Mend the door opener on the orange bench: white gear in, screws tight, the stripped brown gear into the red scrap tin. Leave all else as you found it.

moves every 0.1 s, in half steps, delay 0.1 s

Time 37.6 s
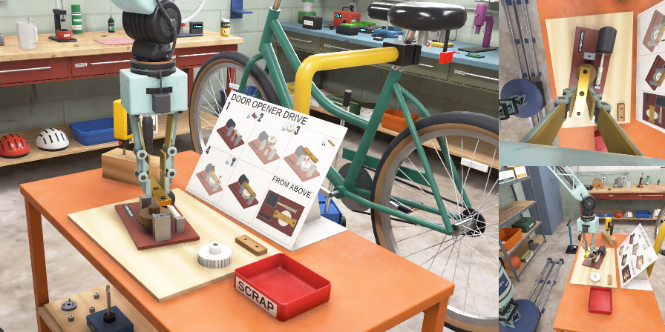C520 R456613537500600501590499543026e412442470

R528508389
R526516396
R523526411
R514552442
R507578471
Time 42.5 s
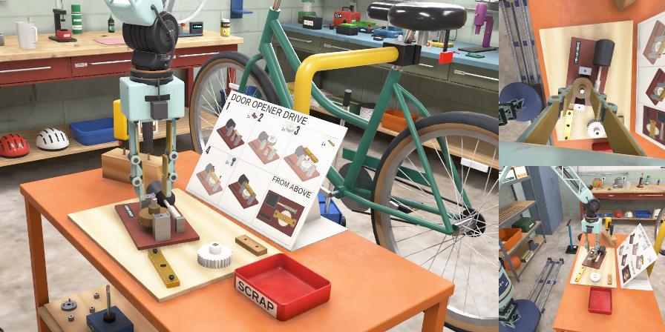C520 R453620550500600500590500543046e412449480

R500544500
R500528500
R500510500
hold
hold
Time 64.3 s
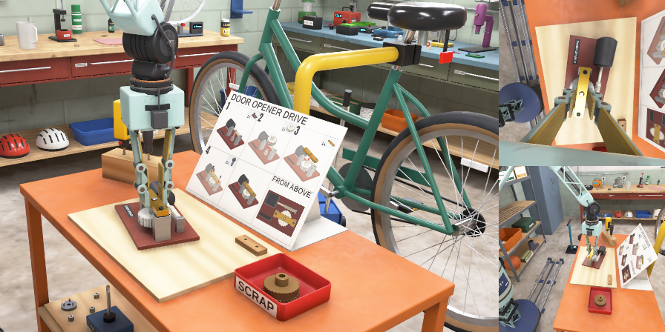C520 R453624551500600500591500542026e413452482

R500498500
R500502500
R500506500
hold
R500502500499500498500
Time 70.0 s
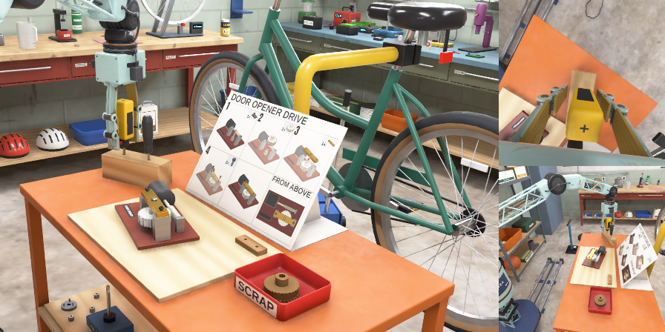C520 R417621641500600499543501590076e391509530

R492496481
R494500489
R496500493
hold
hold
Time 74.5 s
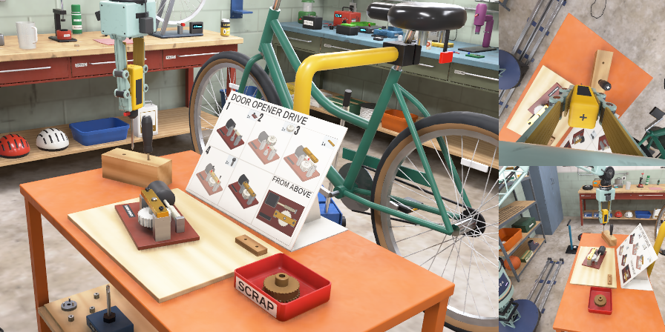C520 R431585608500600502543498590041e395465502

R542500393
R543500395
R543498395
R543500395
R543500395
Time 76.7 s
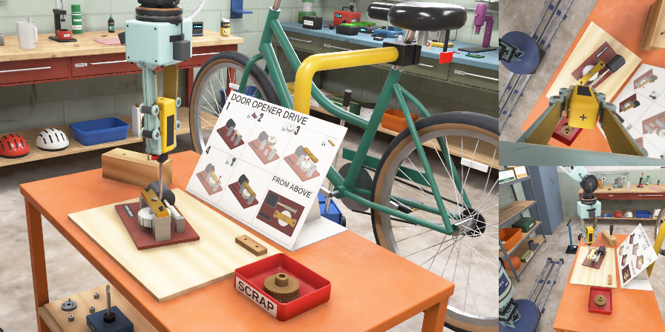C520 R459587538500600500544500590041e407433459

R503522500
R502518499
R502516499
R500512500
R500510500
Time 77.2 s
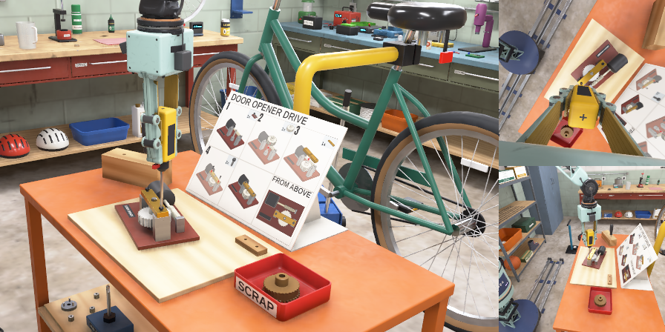C520 R460592538500600500544500590041e408434461

R500514500
hold
hold
hold
R500514500
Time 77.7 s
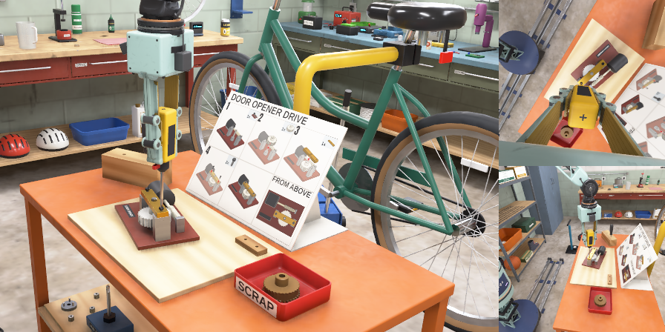C520 R460592538500600500544500590041e408435461

hold
hold
R500514500
hold
hold
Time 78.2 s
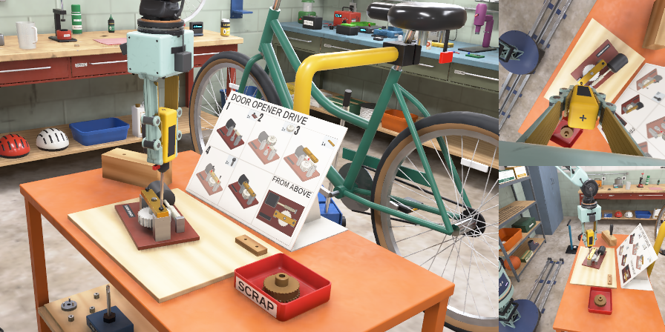C520 R460593538500600500544500590041e409435461

hold
R500514500
hold
hold
R498514501
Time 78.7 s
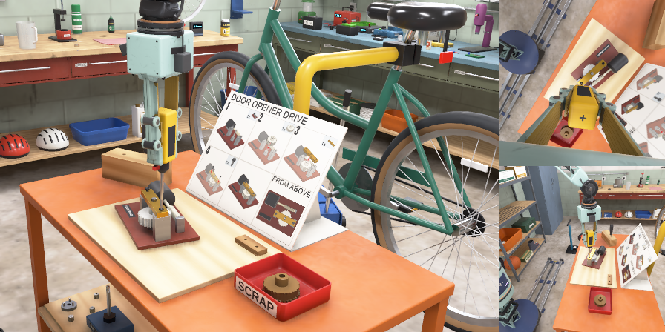C520 R460593538500600500544500590041e409435461

hold
R500514500
hold
R500514500
hold
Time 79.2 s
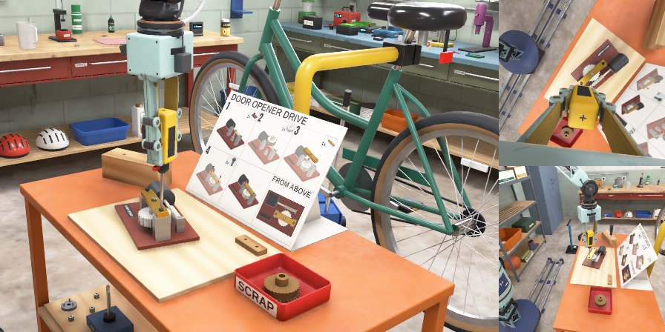C520 R460593538500600500544500590041e409435461

hold
hold
hold
hold
hold
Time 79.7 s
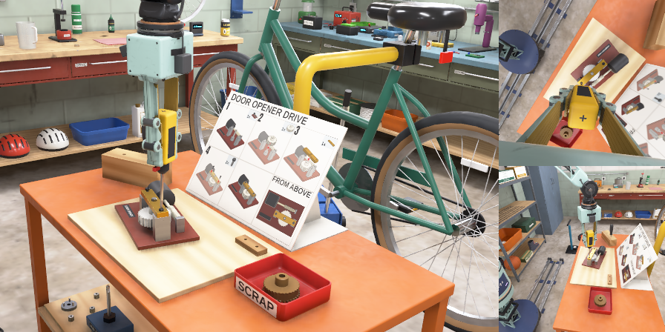C520 R460594538500600500543500590041e409435461

hold
R498512501500498500500
R500510503500494500500
R500506503500496500500
R500500500
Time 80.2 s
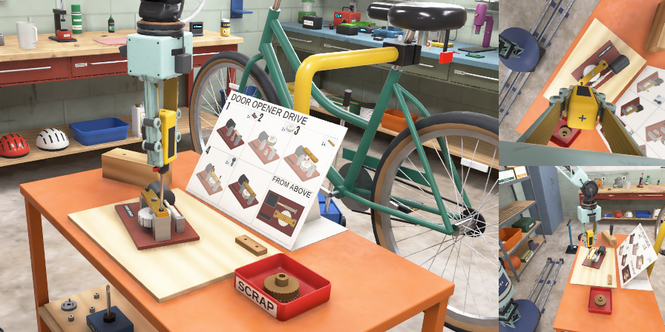C520 R460594538500600500540500592041e409435462

R500494500
R500488500
R500486503
R500492500
hold
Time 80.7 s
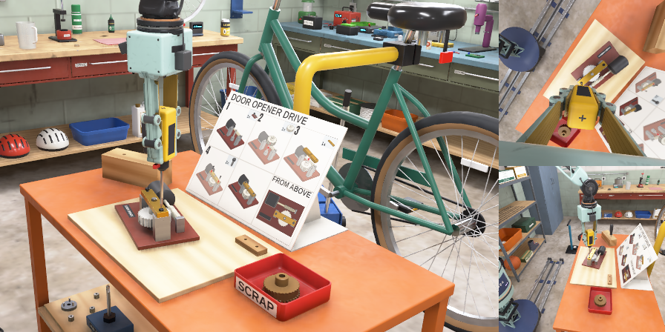C520 R460592538500600500540500592041e408434461

hold
R498484501
R497470505
R489466522500502500500
R480476545
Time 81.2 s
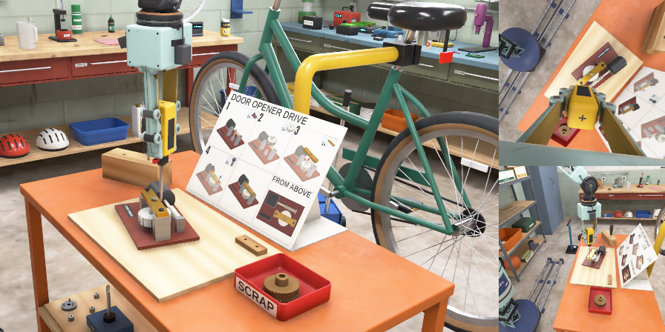C520 R459588539500600500540499592041e407433460

R467490571497504500500
R459500588500504500500
R459506588500504500500
R466504575503504500500
R475502552
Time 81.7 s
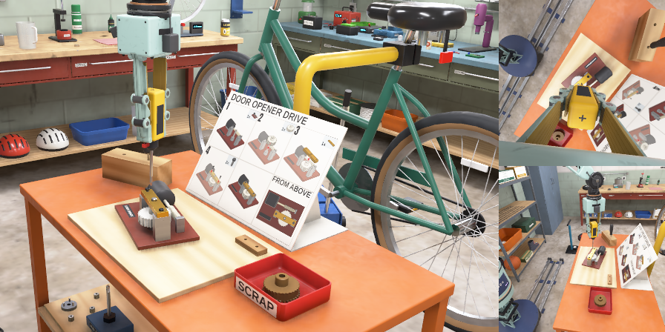C520 R450587558500600498543502590041e404438470

R484500531
R493500514
hold
hold
hold
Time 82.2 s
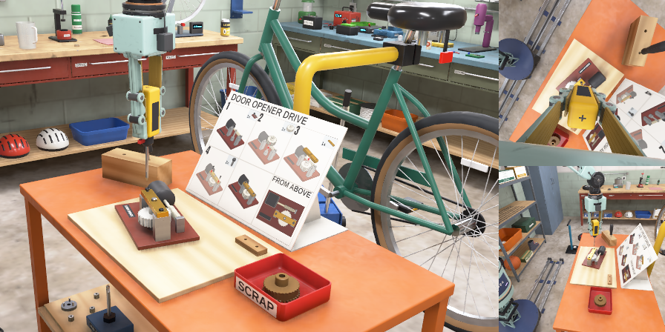C520 R448588564500600500544500590041e402441474

hold
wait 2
R502506499
R502516499
R502522499
R500518497
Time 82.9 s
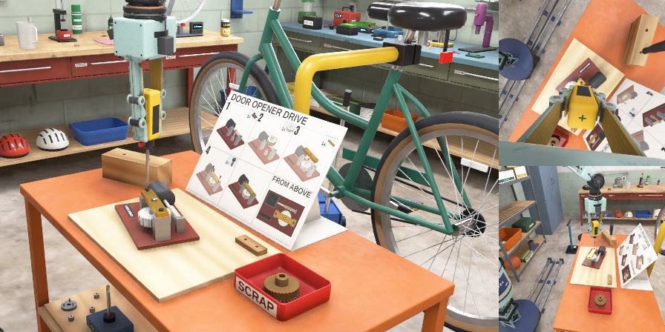C520 R448590563500600500544500590041e403441474

R500514497
R500512500
R500510500
R500512500
hold
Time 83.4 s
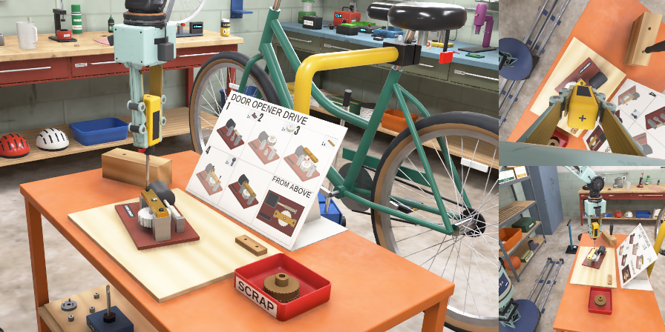C520 R448593563500600500544500590041e403442476

R500512500
hold
hold
hold
R500512500
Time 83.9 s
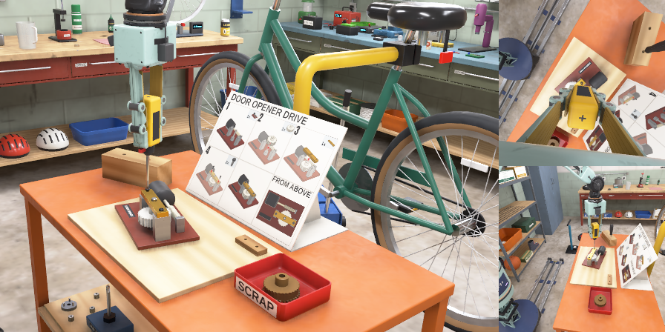C520 R448593563500600500544500590041e403442476

hold
hold
hold
R500512500
hold
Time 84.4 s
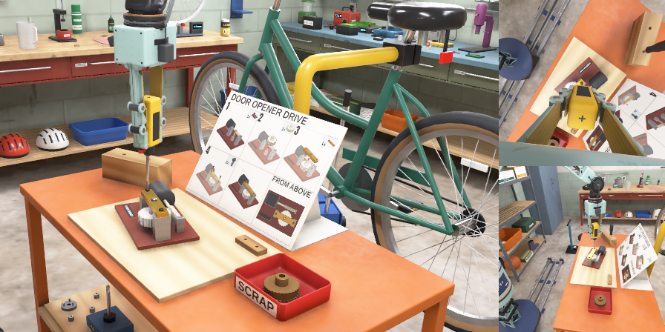C520 R448593563500600500544500590041e404443476

hold
hold
R500512500
hold
R500512500
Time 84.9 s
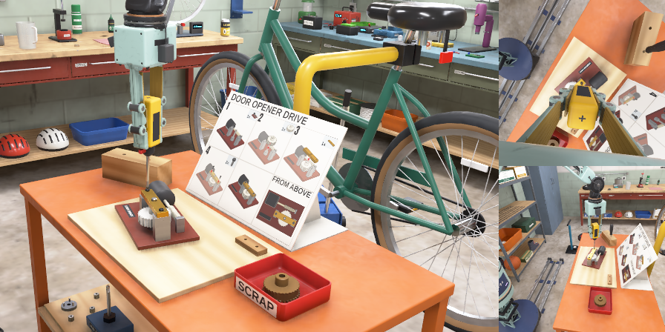C520 R448593563500600500544500590041e404443476

hold
R500512500
hold
R500512500
hold
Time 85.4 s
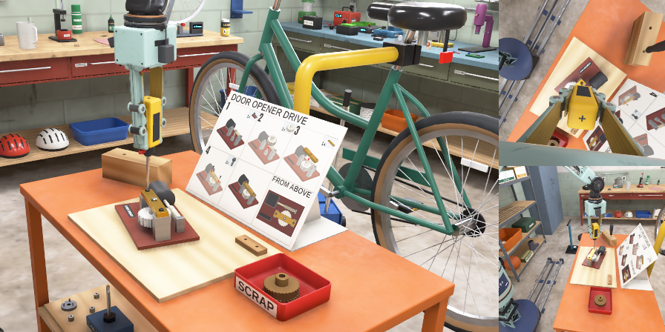C520 R448594563500600500544500590041e404443476

R500512500
hold
hold
hold
hold
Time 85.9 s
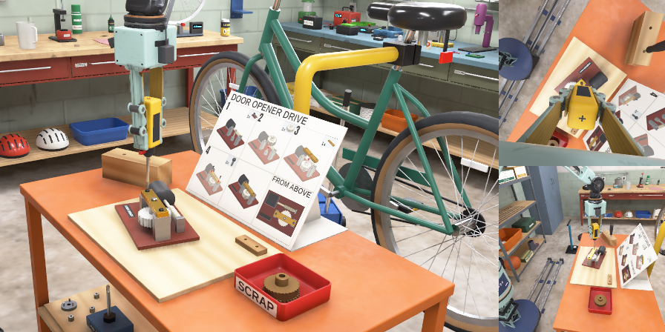C520 R448594563500600500543500590041e404443476

hold
R498512501
hold
hold
hold
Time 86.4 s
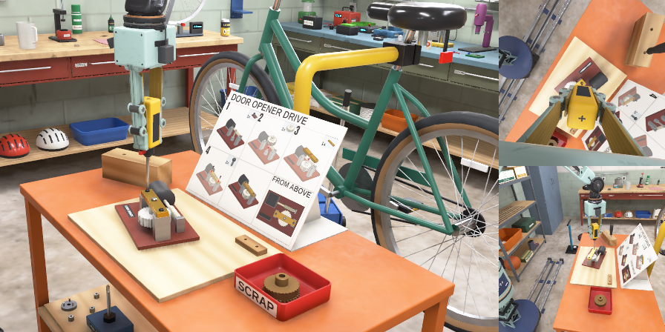C520 R448594563500600500542500591041e404443476

hold
R500512500500498500500
R500512500500494500500
R500506500
R500500500
R500494500500498500500
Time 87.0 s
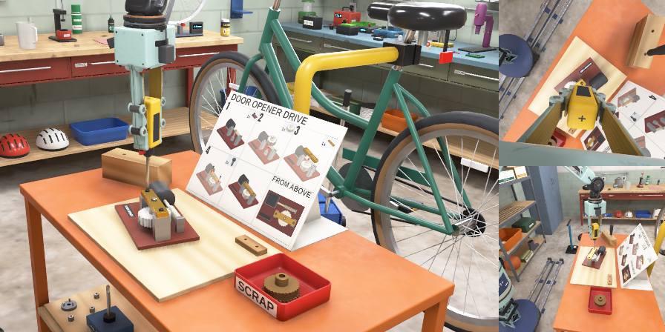C520 R448594563500600500540500592041e404443476

R500488500
R500488500
hold
hold
R498484501
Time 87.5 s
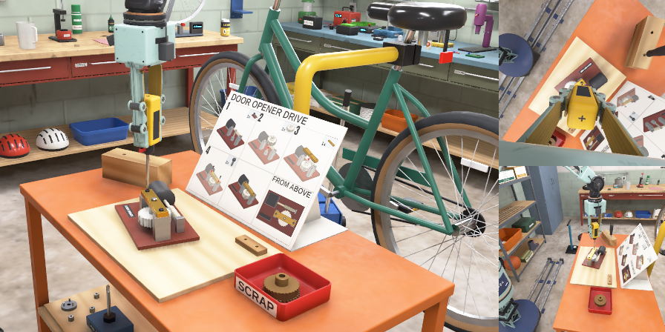C520 R448592563500600500539500592041e403442475

R498470504
R492464519500502500500
R485474541
R474488566
R468494584
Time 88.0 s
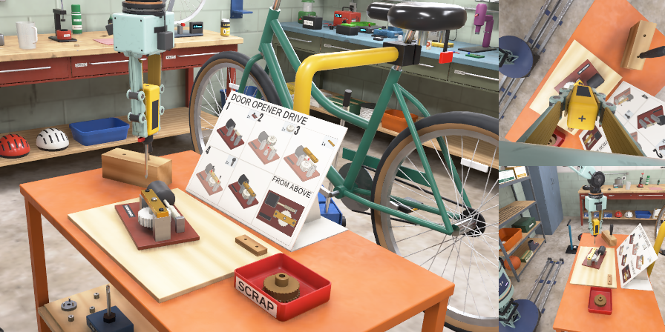C520 R447587567500600500540500592041e402442476

R464500594500502500500
R463500600
R462502601504502499500
R462500601504502499500
R460500600
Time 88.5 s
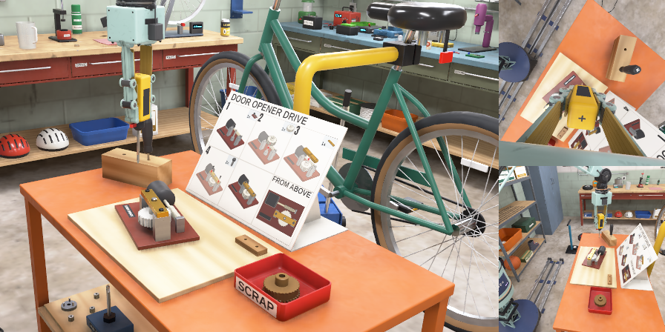C520 R438586591500600498541502591041e398454492

R463500600
R462500599
R463500600506502501500
R462502601
R463502600503502500500
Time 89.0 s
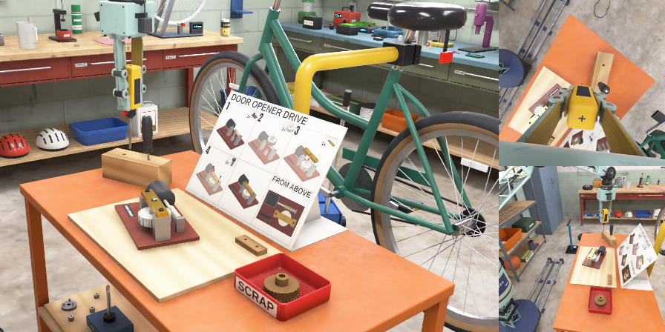C520 R428586616500600498542502591041e394472508

R465504593503502500500
R468508584
R477524563
R485538541
R495540519
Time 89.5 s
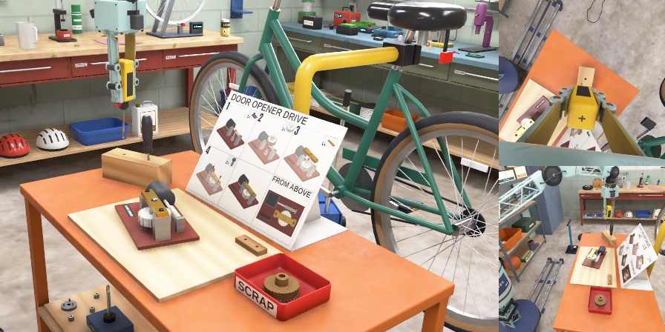C520 R419588638500600498543501590041e391497525

R499526506
R502512499
hold
hold
hold
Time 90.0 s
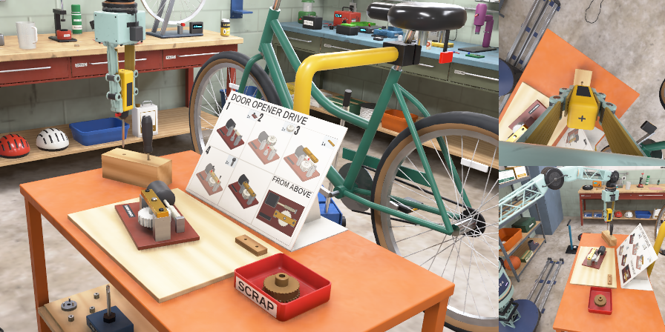C520 R418594641500600500543500590041e391501526

hold
R501510502
R501524502
R503536500
R503538500
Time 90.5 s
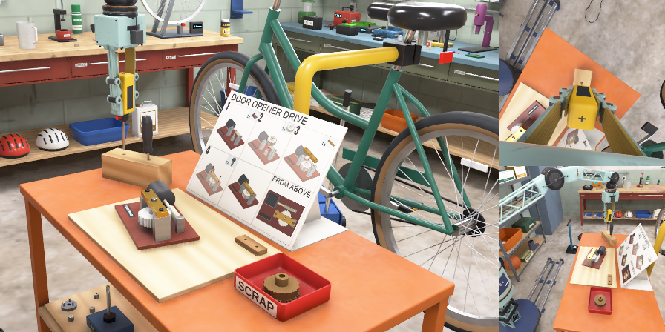C520 R419598641500600499543501590041e391502527

R500544500
R500552500
R500556500
R500550500
R500536500
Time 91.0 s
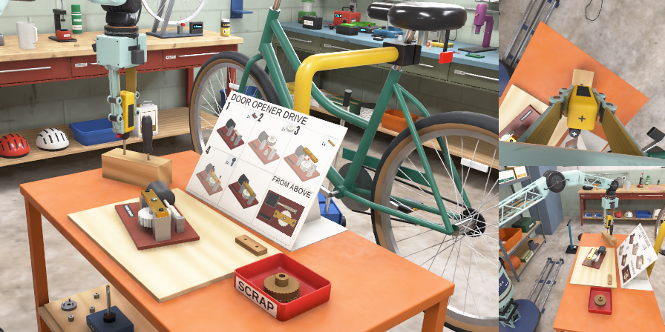C520 R419611641500600499543501590041e391505528

R500524500
hold
hold
hold
R502500499500502500535
hold
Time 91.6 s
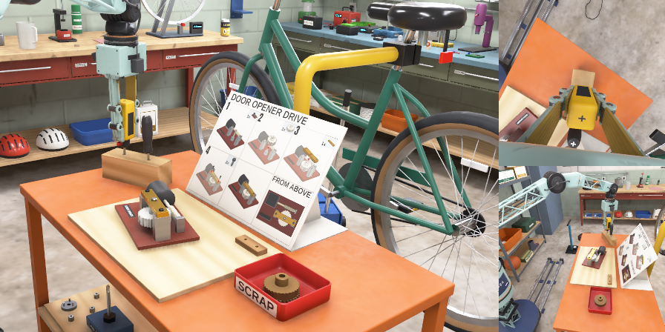C520 R418616641500600500543500590041e391507529

hold
hold
hold
hold
hold
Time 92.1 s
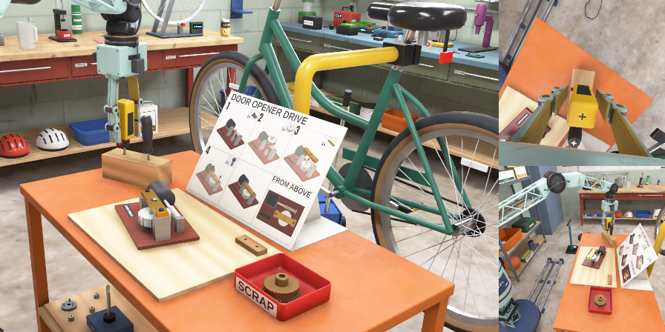C520 R419616641500600500544500590076e391507529

hold
R500486500
R498466501
R498434501
R498410501
R498394501
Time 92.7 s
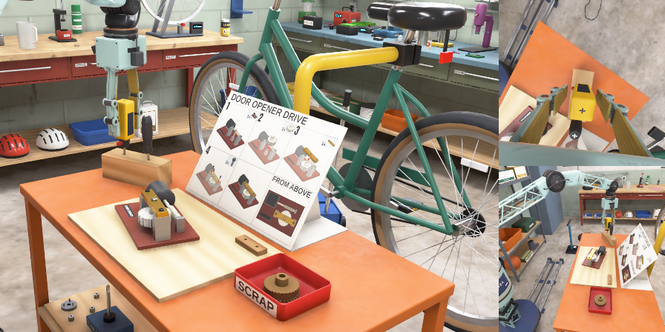C520 R419609641500600500544500590076e391504528

R497388500
R497390500
R496394498
R483410488
R466432474
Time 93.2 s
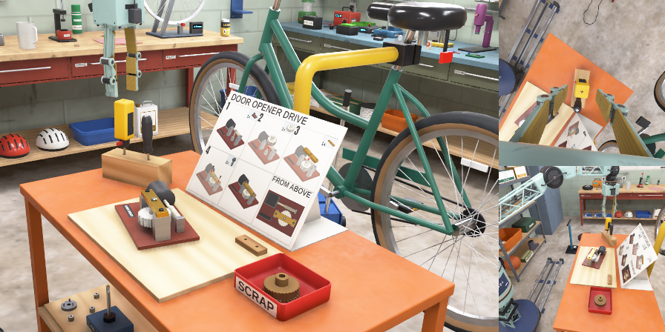C520 R418581641500600501544499590076e390499526

R450468461
R439502454
R437522451
R439522451
R453516461
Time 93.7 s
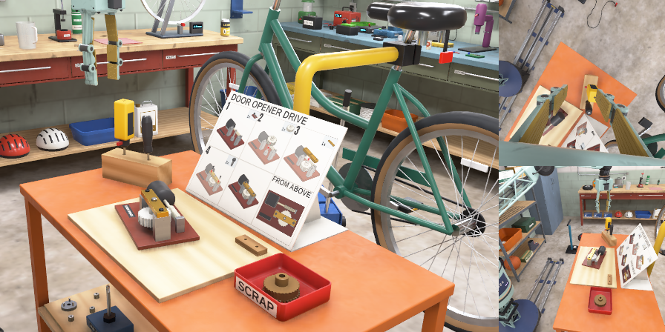C520 R405575632500600500544500590076e382479517

R468512474
R484506487
hold
R499500498
hold
